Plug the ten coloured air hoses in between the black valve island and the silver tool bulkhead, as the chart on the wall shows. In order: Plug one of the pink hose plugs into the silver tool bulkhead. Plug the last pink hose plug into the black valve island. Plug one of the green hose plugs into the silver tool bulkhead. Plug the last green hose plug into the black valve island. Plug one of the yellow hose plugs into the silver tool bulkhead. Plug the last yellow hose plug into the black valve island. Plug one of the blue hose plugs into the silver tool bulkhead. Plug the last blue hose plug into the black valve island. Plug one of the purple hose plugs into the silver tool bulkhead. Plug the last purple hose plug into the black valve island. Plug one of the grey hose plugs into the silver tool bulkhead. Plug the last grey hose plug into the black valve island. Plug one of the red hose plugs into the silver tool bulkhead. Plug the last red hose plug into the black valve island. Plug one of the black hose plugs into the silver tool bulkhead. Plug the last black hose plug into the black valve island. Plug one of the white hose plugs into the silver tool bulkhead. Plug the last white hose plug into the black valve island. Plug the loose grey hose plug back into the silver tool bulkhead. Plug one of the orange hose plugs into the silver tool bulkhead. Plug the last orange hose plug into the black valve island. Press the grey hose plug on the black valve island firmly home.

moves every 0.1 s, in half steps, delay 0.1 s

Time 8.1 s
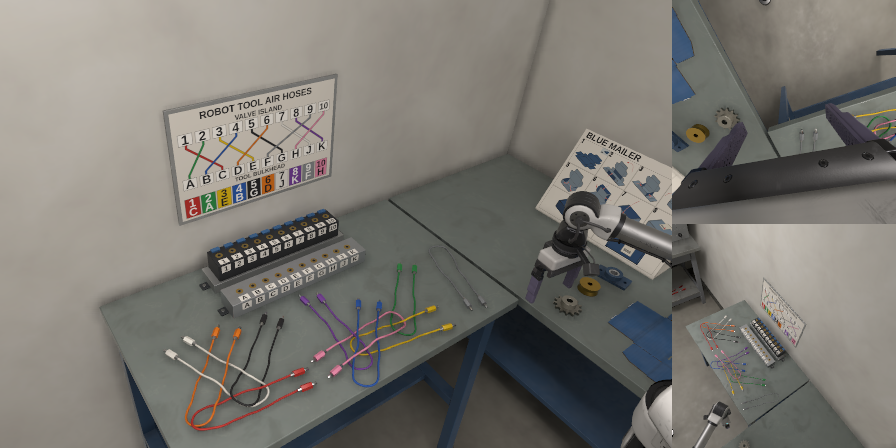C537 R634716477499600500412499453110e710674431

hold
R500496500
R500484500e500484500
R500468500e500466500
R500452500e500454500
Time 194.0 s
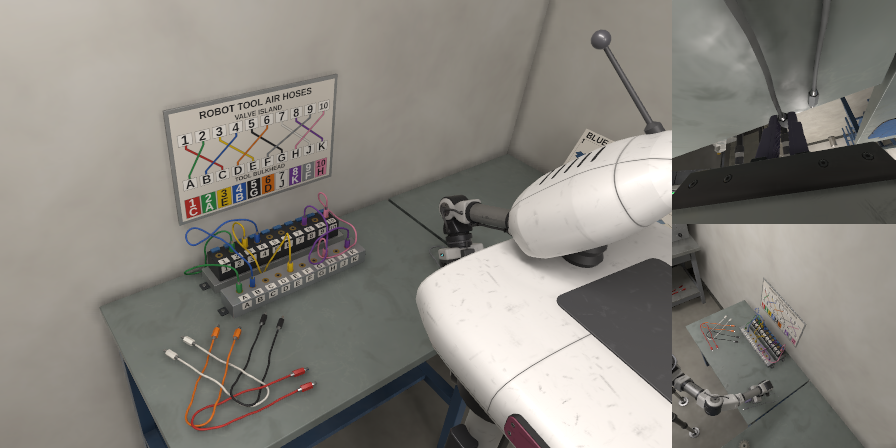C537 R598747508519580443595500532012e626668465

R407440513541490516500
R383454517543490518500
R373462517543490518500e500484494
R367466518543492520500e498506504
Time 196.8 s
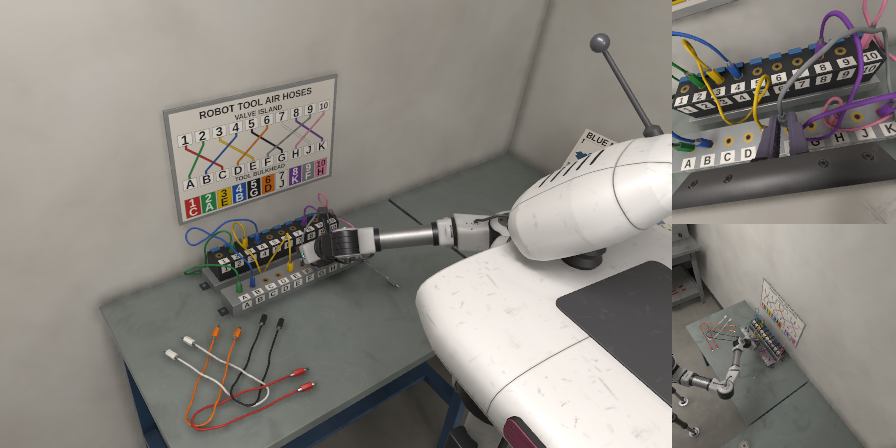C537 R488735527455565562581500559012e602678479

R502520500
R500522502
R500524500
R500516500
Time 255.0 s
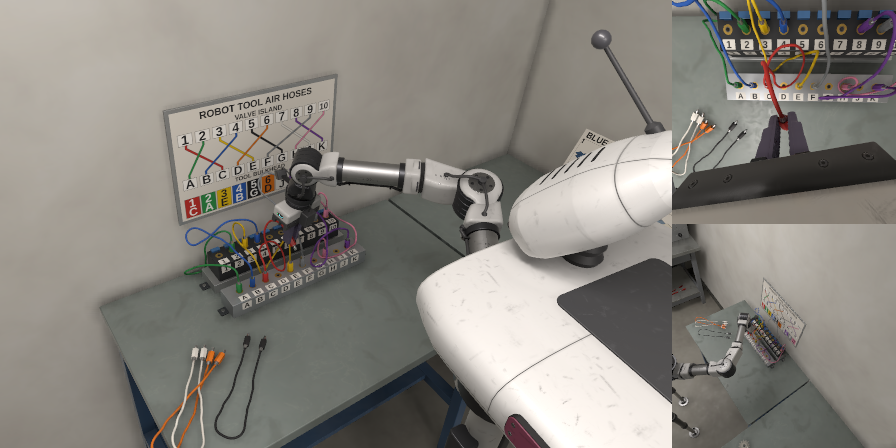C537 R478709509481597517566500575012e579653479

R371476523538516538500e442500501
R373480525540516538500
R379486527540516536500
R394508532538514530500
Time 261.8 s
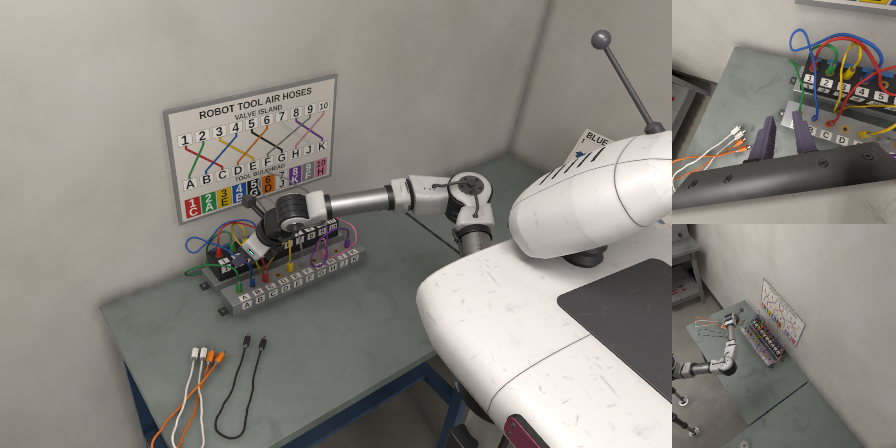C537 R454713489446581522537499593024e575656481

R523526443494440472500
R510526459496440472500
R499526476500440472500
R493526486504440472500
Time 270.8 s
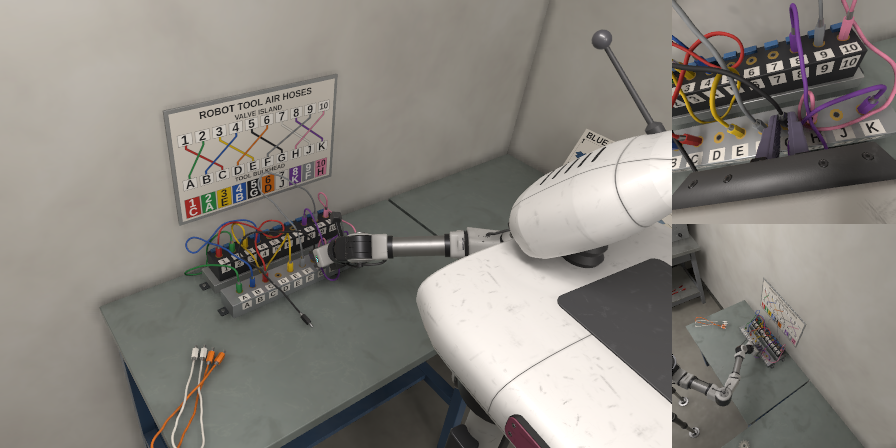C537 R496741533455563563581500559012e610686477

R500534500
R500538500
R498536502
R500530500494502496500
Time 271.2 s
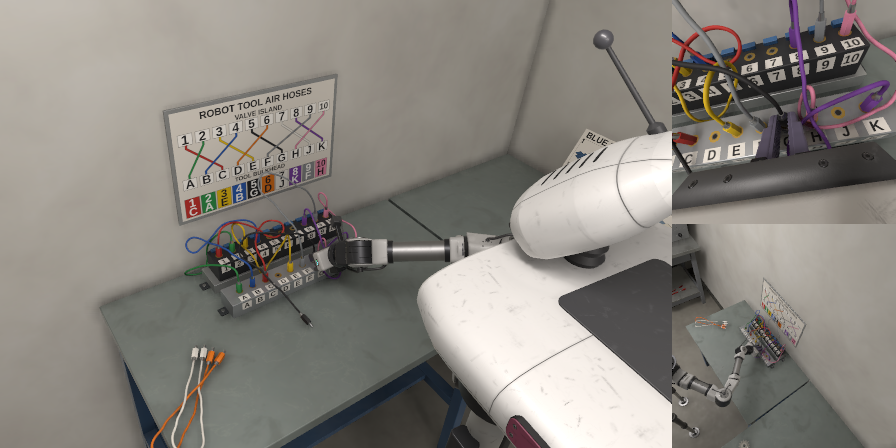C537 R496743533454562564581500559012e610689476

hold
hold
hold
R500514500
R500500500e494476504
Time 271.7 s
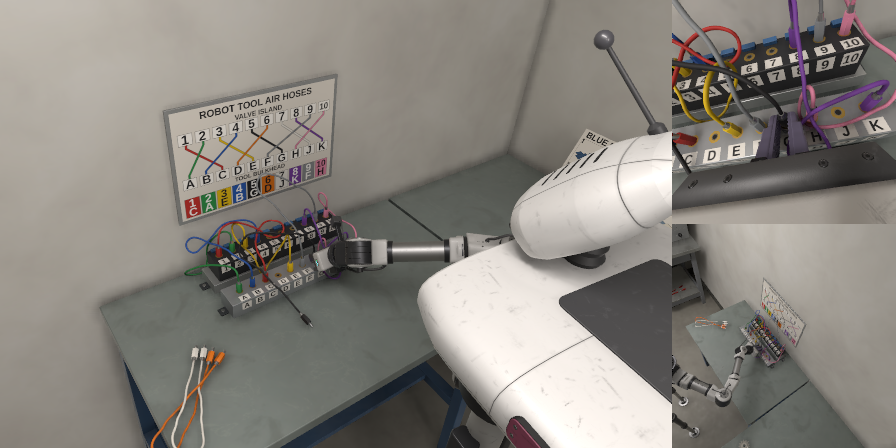C537 R496743533454562564581500558012e610689476

R500496500
hold
hold
hold
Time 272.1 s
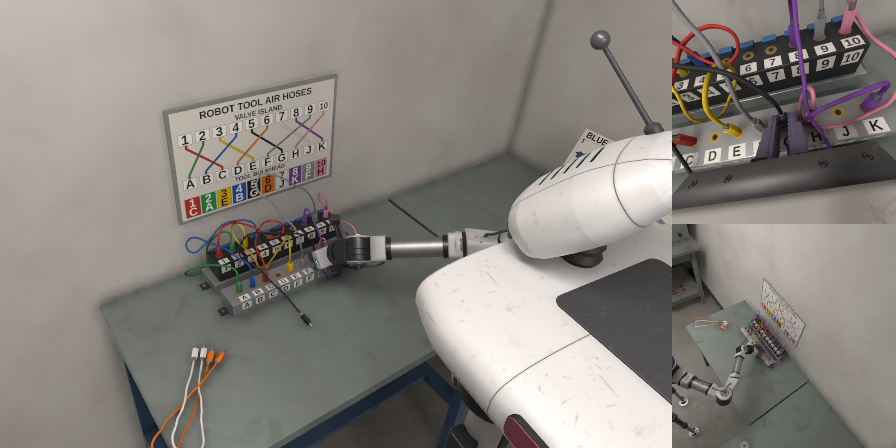C537 R496743533456564562581500558012e609686477

R500498500500500500512
R500500500
hold
hold
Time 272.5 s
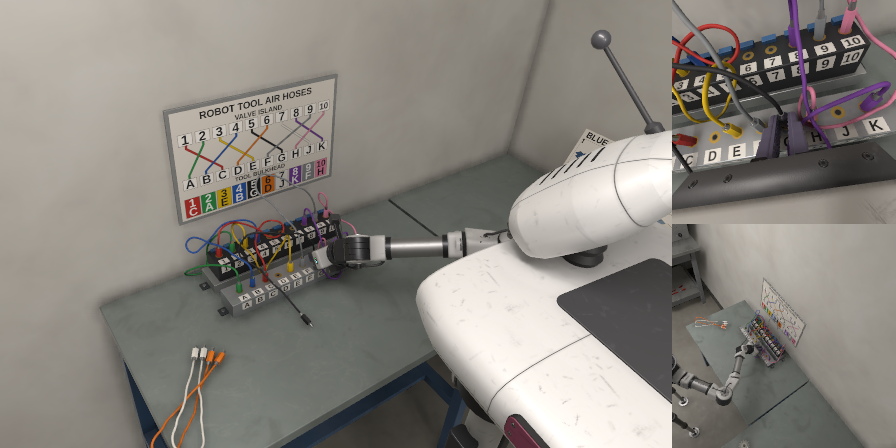C537 R496743533456565562581500558012e609686477

hold
R502502500
hold
hold
hold
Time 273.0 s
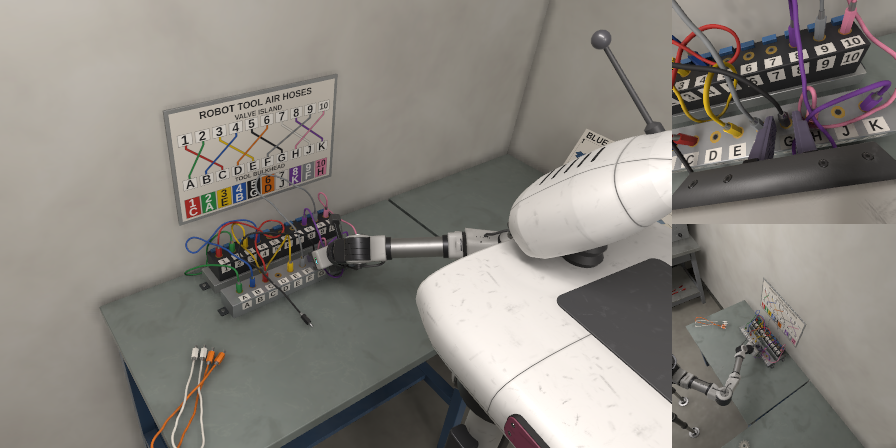C537 R496743533456564562581500558024e609686477

R507486488
R516466471496498498500
R521442453490496493500
R521430441481496485500
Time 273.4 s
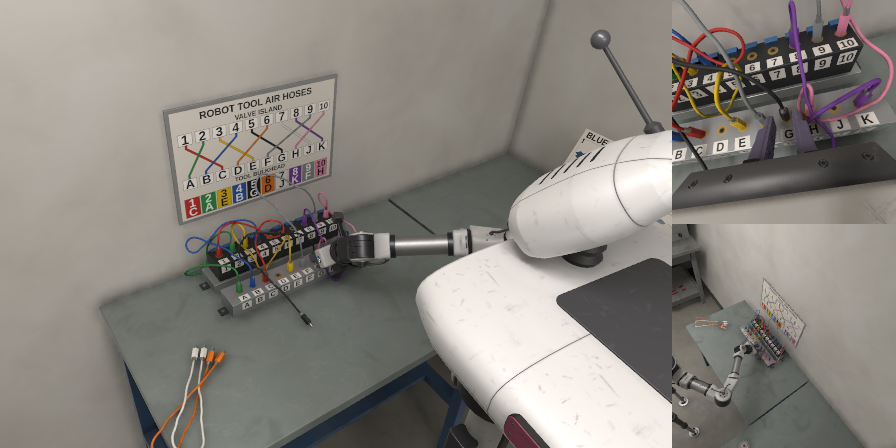C537 R499738529456566561581500559024e611684476

R512438431471494478500
R498458428460492470500
R484488425454490465500
R474510423450488461500
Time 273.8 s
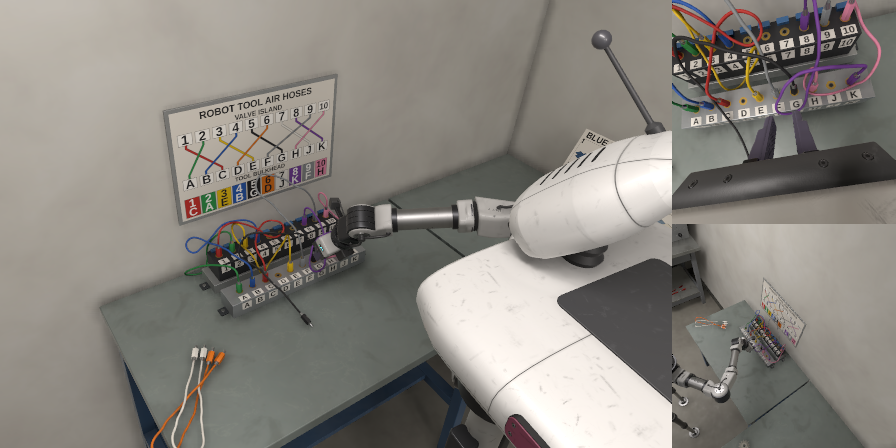C537 R501727515467584542578499562024e610665475

R468528424450488459500
R466534424451486457500
R468540426453486457500
R472542429458488458500
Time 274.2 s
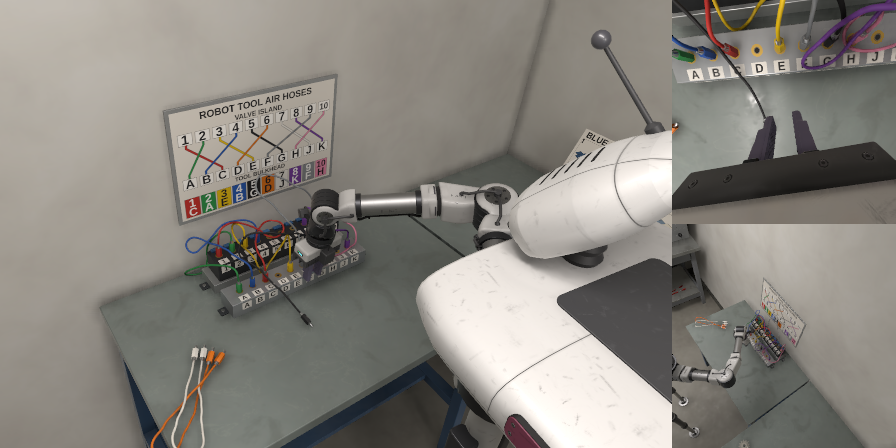C537 R494733499493599508572499570024e591661480

R477536445466492468500
R484524461477494477500
R493512480487498487500
hold
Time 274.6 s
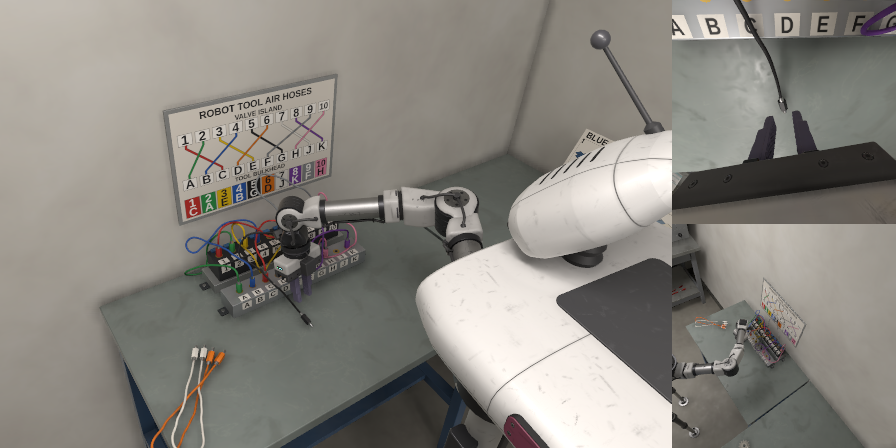C537 R490740488515598487567500574024e571666483

R500500500500500500500
hold
R500504500500500500500
R504526496494502492500
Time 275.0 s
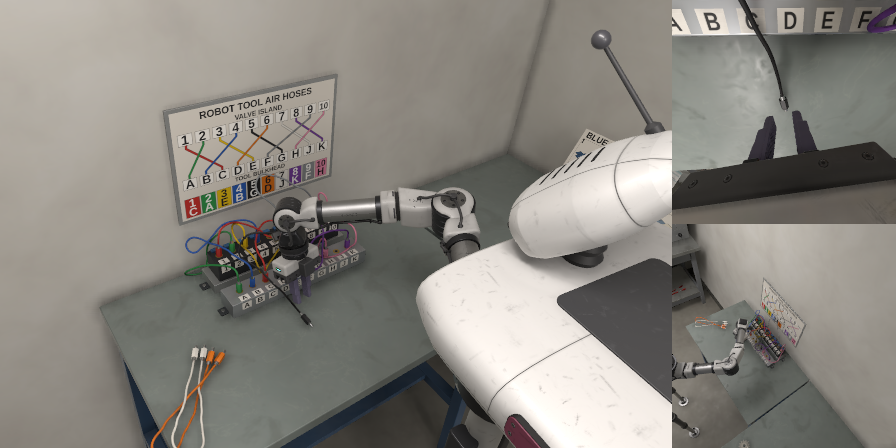C537 R490740488516598486567500574024e570667483

R510550491485504485500
R509564489483504483500
R508562494485502485500
R506548496491500490500
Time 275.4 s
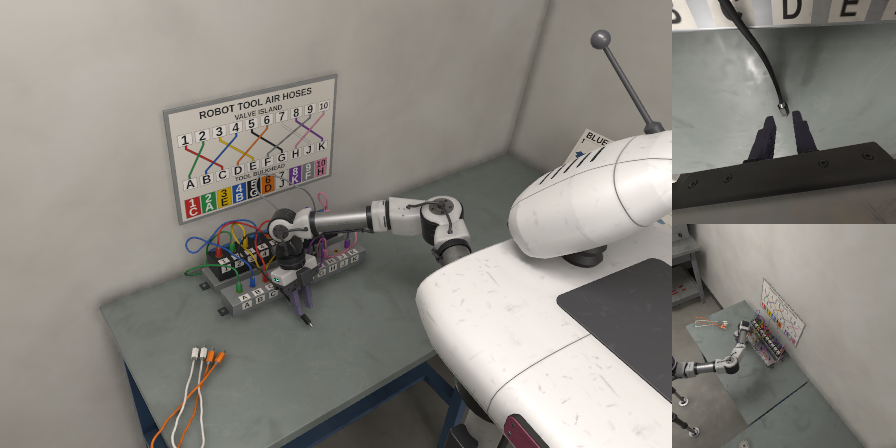C537 R492750486525594476569500573024e565673484

R504532498496500494500
R500514498
hold
R500500502
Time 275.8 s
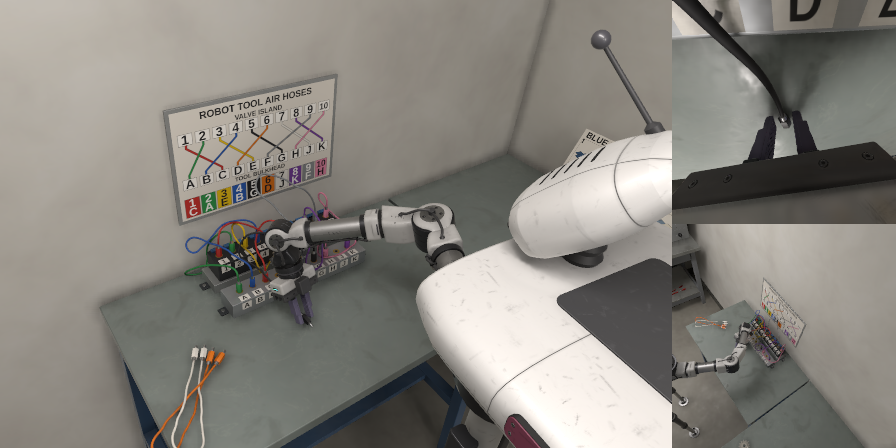C537 R492756486528592473569500573024e562678484

hold
hold
R500500500
R500500500500500500476
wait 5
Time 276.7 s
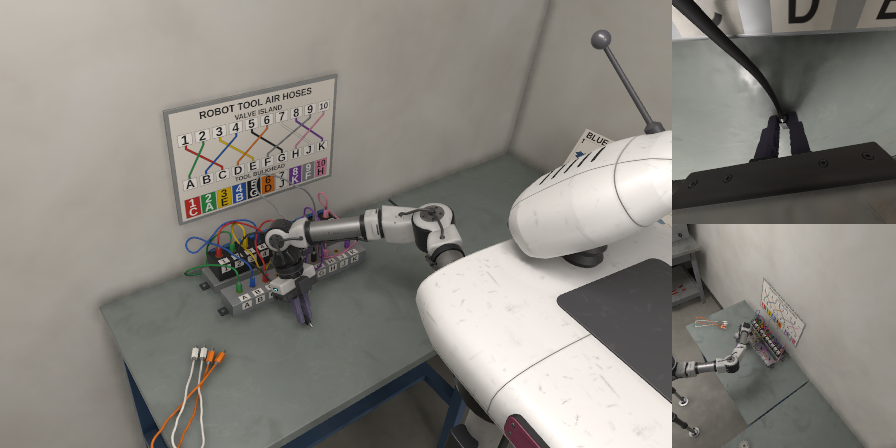C537 R492756486528592473569500573014e562678484

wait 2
R500478500502500502500
R498452502504502506500
R496424508513504513500
R495406516523504523500
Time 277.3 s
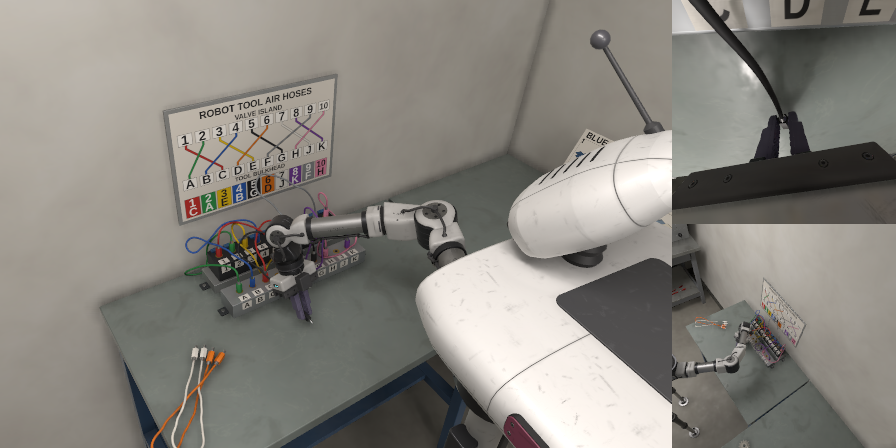C537 R492751486527593475569500572014e563675484

R492402535532506532500
R489408547538508538500
R493414548544508540500
R498418542546508541500
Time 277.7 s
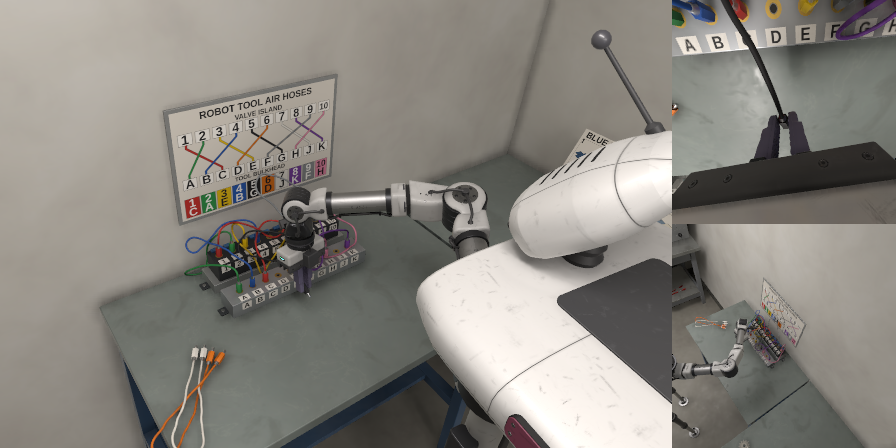C537 R491732493505600495572500569014e577661482

R502424538546508539500e587468475
R498430540542508536500e573500484
R481442557536506530500e540514494
R462454578529506524500
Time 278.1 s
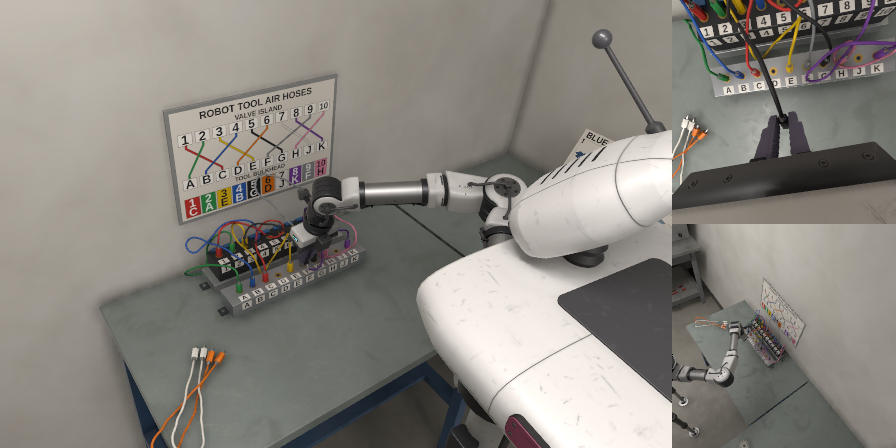C537 R490715501478594527577499564014e594654478

R447462593525504521500
R440468602523504517500
R438474606521504515500
R438482606521504515500
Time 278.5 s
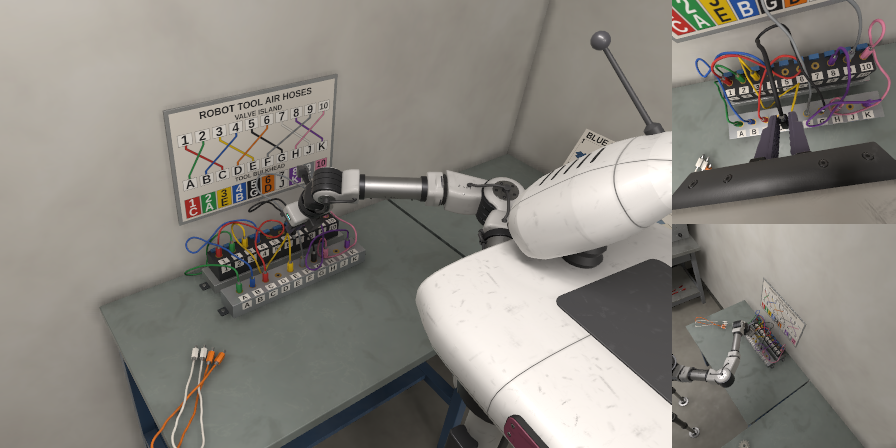C537 R480707520465582545579500562014e590657479

R443506595521504515500
R452534579521504515500
R465558556519504513500
R476568537515502509500
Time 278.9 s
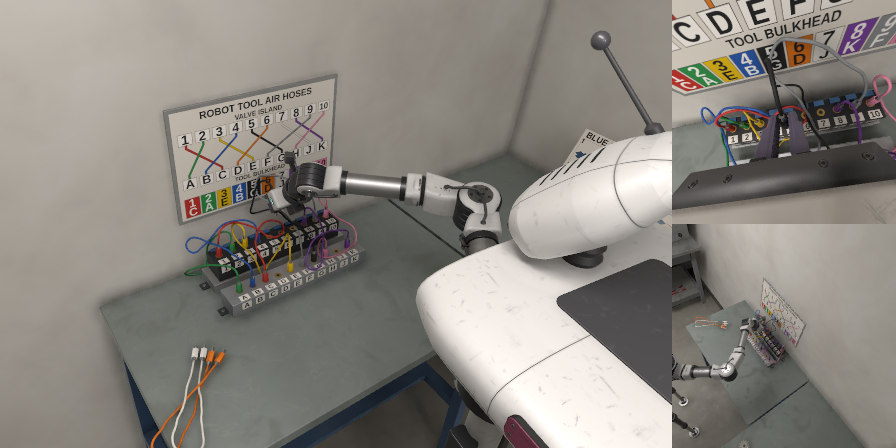C537 R468707539458571557581500559014e580663482

R485568519508500506500
R494564508
R498550504502500502500
R500534502
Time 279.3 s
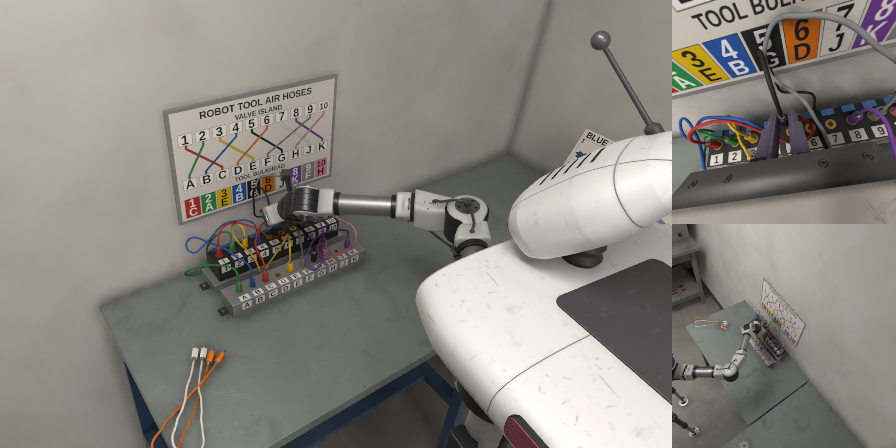C537 R465721544455565562581500559014e578673484

R500518500
hold
hold
R498508500
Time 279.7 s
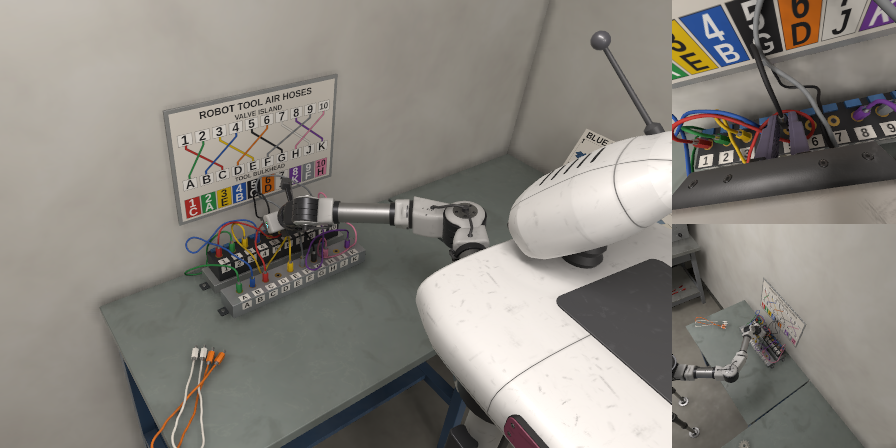C537 R464726544455564562581500559014e578676484

R498516502
R498520502
R500520500
R500522500e500506500
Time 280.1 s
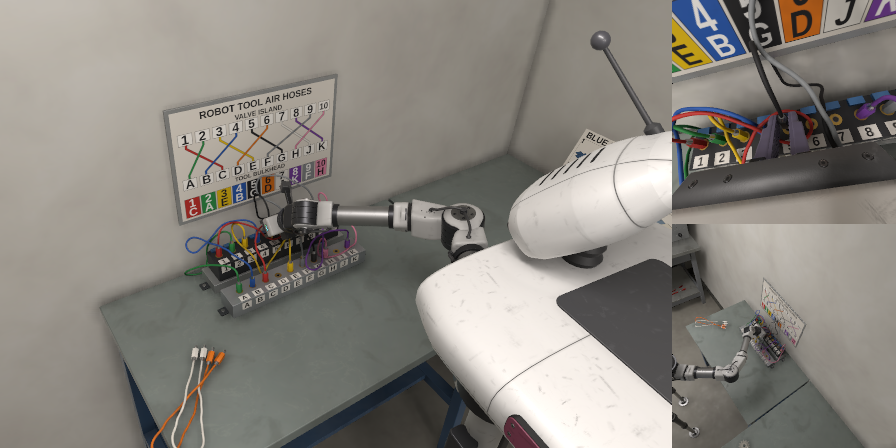C537 R464729545455564562581500559014e577677484

R500524500
R500516500
hold
hold
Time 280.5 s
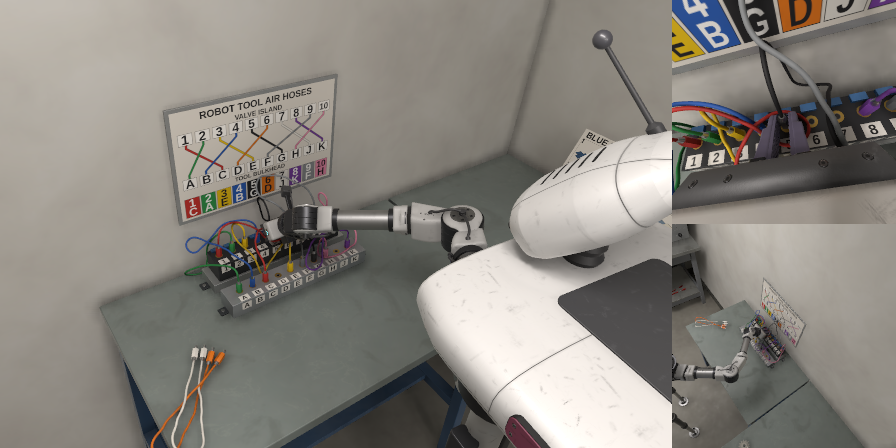C537 R464731545455564563581500558014e577679485

hold
hold
R500518500
R500530500
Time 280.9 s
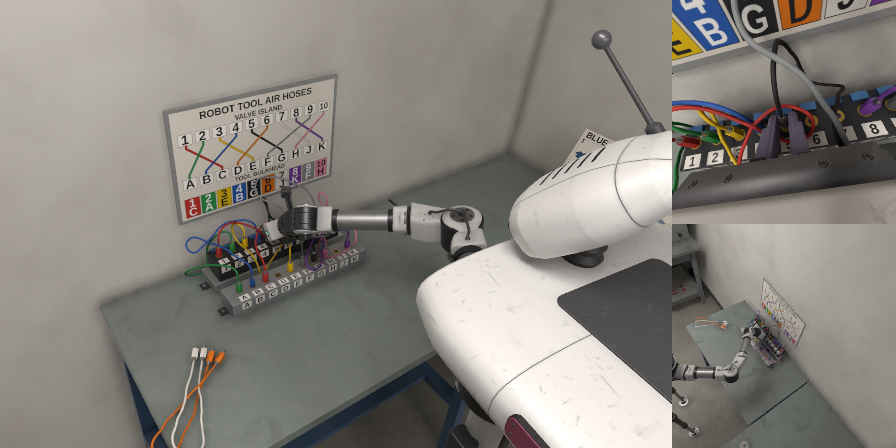C537 R464732545455564562581500558014e577679485

R500538500
R498544500
R498536500
hold
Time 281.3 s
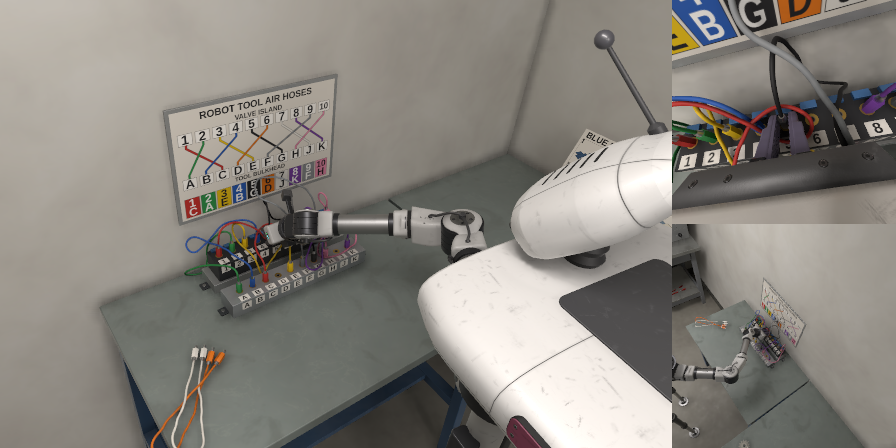C537 R464733545454562564581500559014e577681485

hold
R500516500
R500500500
R500496498
hold
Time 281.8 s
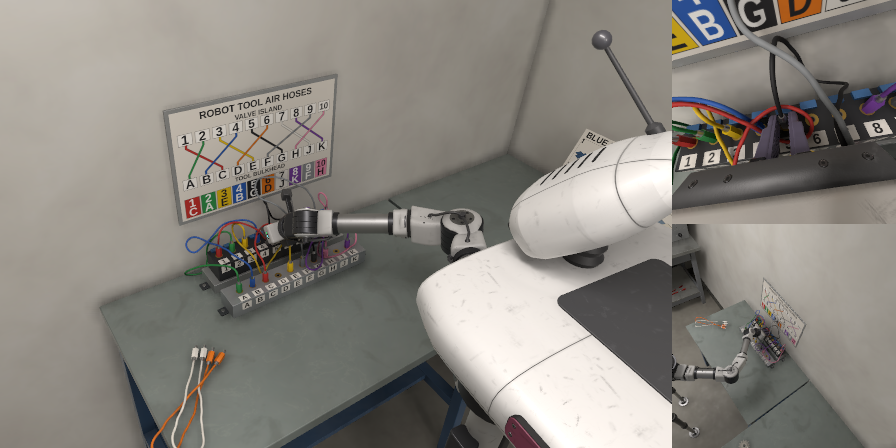C537 R464733545455564563581500559014e577681485

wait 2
R500498498500500500510
R500500498
R500502498
hold
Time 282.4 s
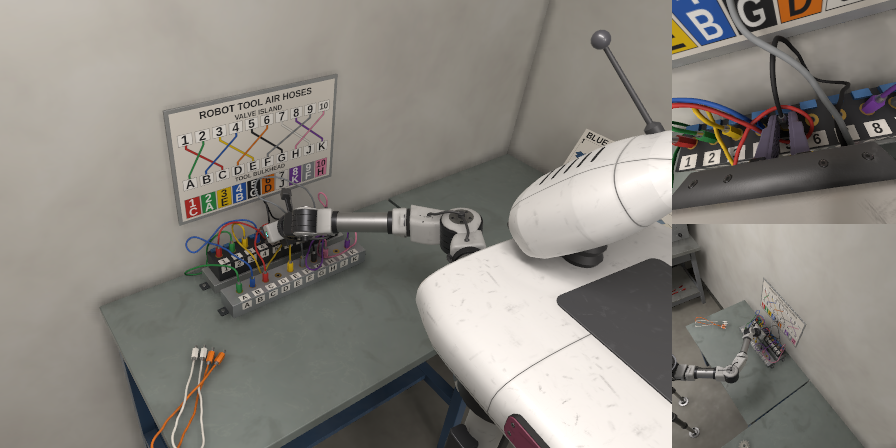C537 R464733545455564562581500558014e577680485

hold
hold
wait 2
R509484485
R516464469498496498500e524466497
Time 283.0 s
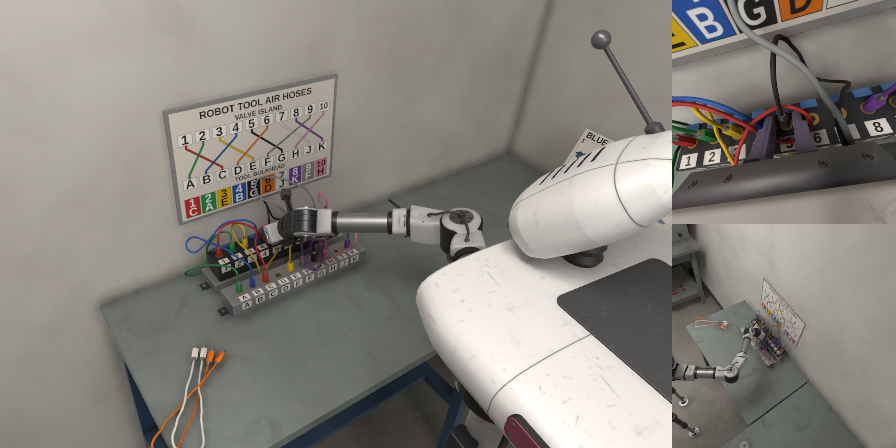C537 R464734544455564562581500559024e577681485

R525440445494488494500e540442492
R528428424487480491500e549428485
R525424408485472487500e549428481
R520430401483464483500
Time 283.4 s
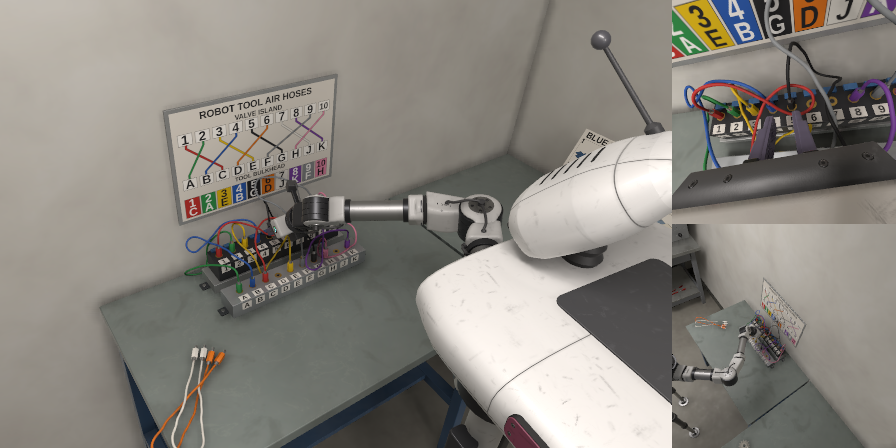C537 R470721532452569554575500566024e585670483

R512454397483454481500
R504480394483446479500
R496504390485440477500
R494518390487438477500
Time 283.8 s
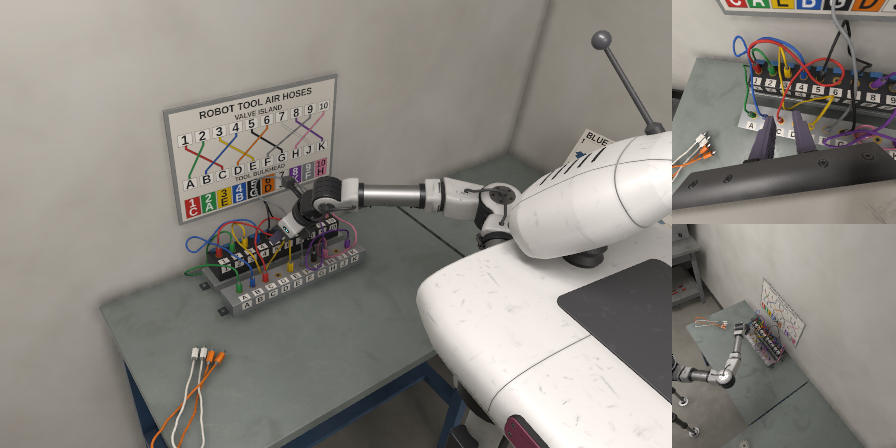C537 R472712510449581529548499588024e592661480

R490524390491436476500
R484524397495436474500
R473524411497434474500
R464526430499436474500
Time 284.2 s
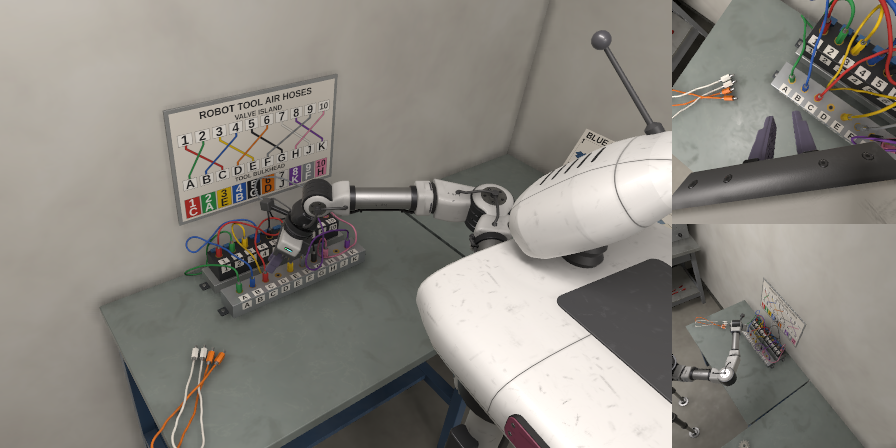C537 R470717488457590503505499600024e587662481

R453526445503436476500
R447524453505436476500
R444524459509436475500
R442524461511438477500
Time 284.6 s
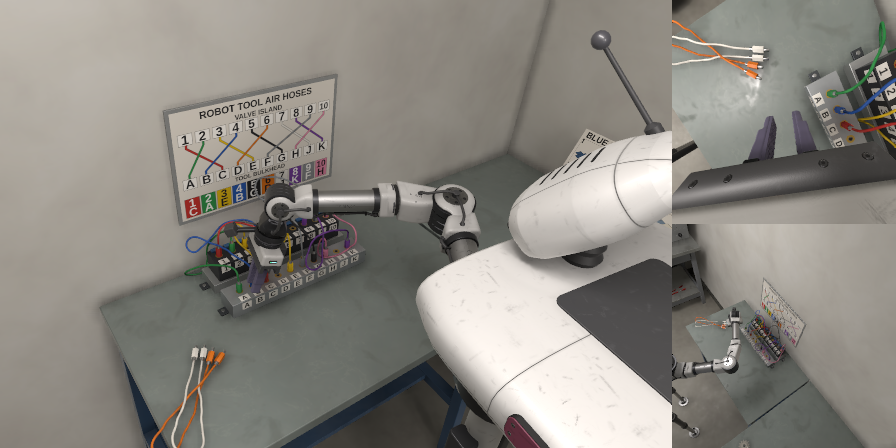C537 R460722477476597489459500591024e568665483

R444524461515438479500
R444524459517438483500
R444528459519436485500
R444530459519436485500
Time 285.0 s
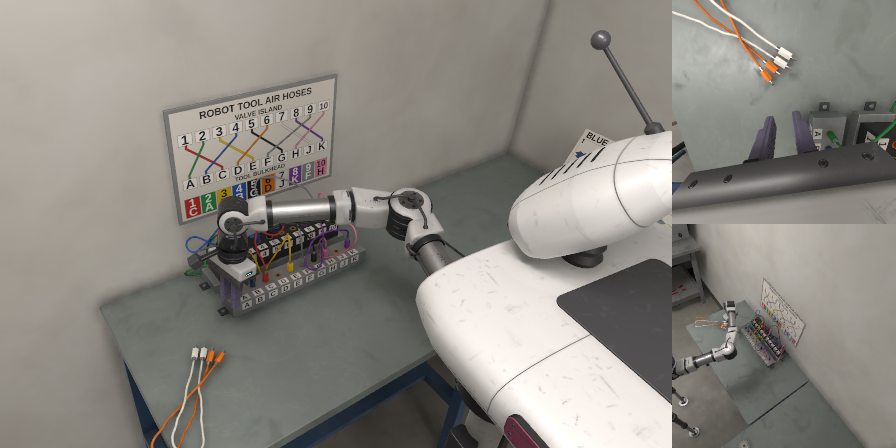C537 R449727468494600494422500563024e545666479

R445534457521438489500
R447536457524438491500
R450538459524440495500
R452536461522444497500
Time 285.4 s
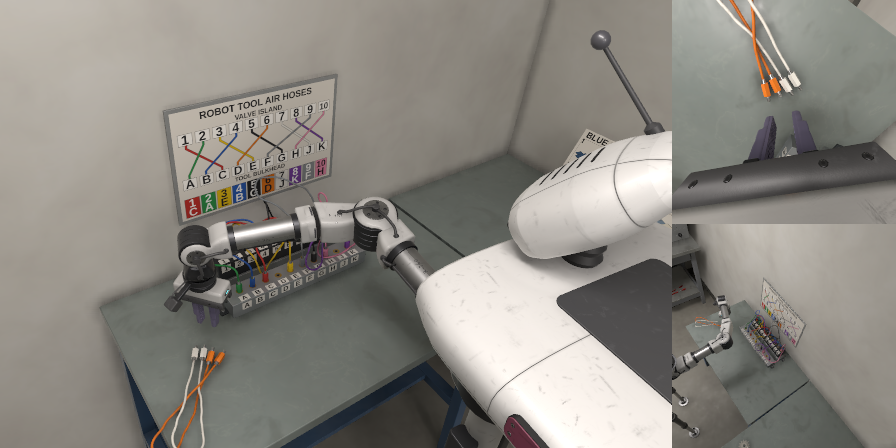C537 R437735459502600509402500522024e527667471

R462528468518454499500
R473518478512468499500
R485510489506484502500
R494504496502494502500
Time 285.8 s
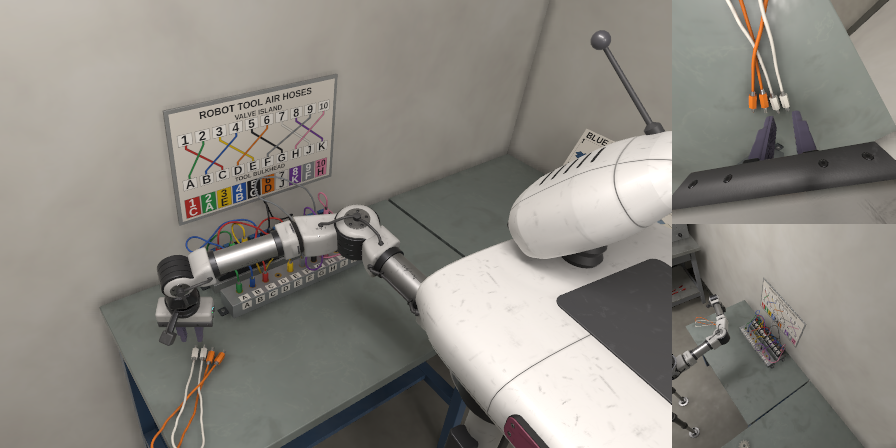C537 R430740453499598520400500492024e518668465

hold
hold
R498510494514500501506
R495522488528500502500
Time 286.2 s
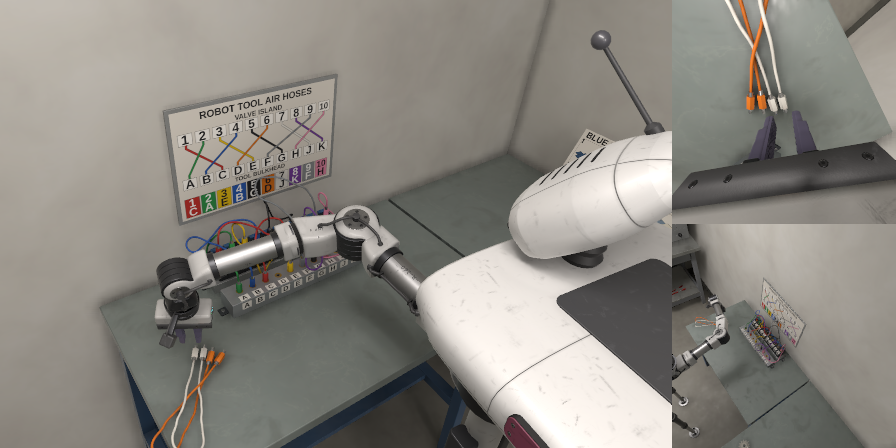C537 R430741453498598522400500491024e518669465

R493536480542500504500
R491542480548500503500
R491542482544500504500
R493538486534500504500
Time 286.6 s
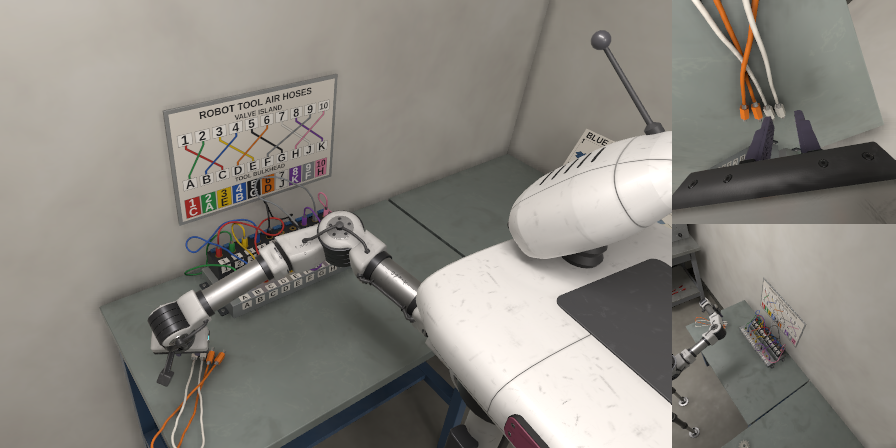C537 R428748449495587550400500491030e510668458

R496532492520500503500
R498526496508500500500
R500520500
R500516500
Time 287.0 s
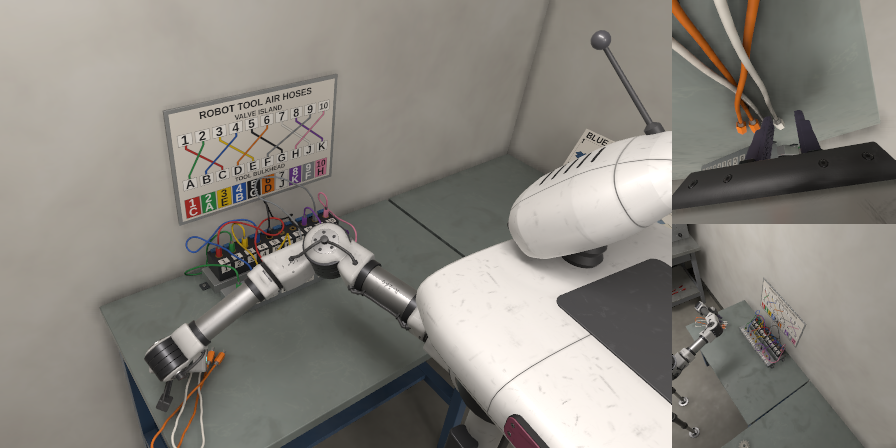C537 R428755448495580560400500491030e504671452

R500508500
hold
hold
R502500500
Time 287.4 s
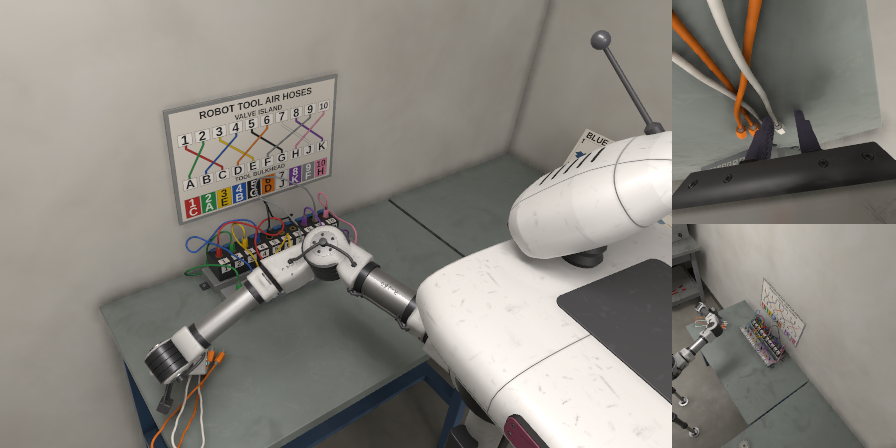C537 R428756448495580560400500491030e503672452

R510500501
R520500503
R522500507
R517500511
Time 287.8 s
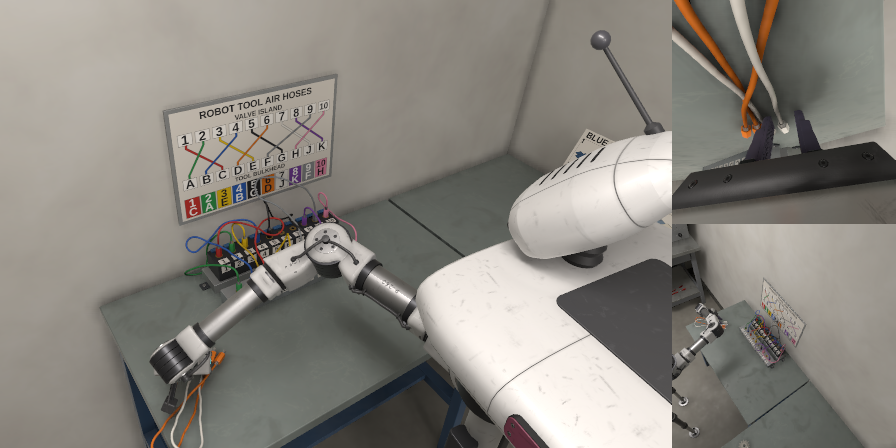C537 R430756448494580560400500491030e505671453

R505500518
R497500524
R491500527
R491500523
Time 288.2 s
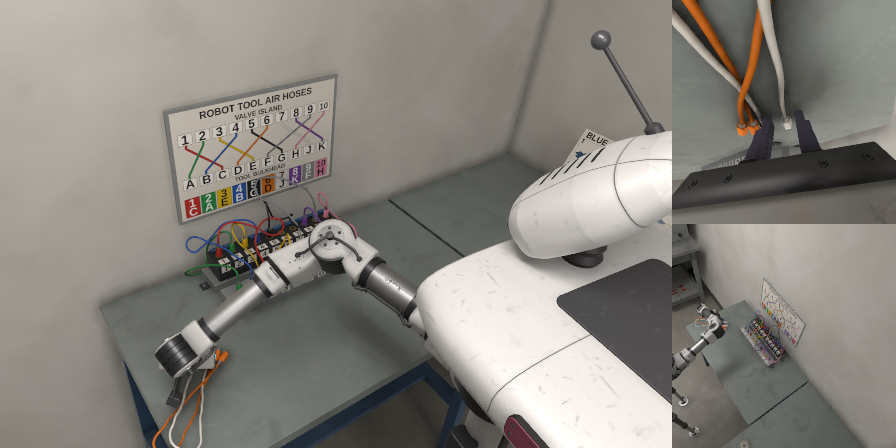C537 R431756452495580560400500491030e507671455

R495500514
hold
hold
hold
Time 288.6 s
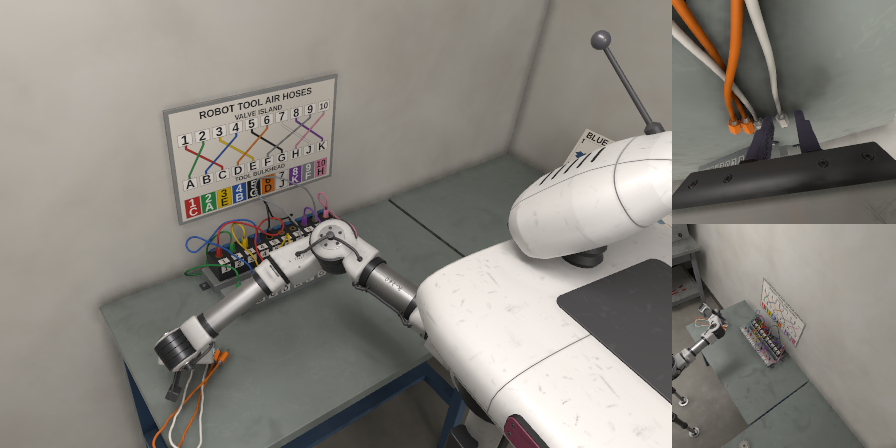C537 R430756455495580560400500491030e507671456

hold
hold
R502500500500500500470
R504500500
R504500500
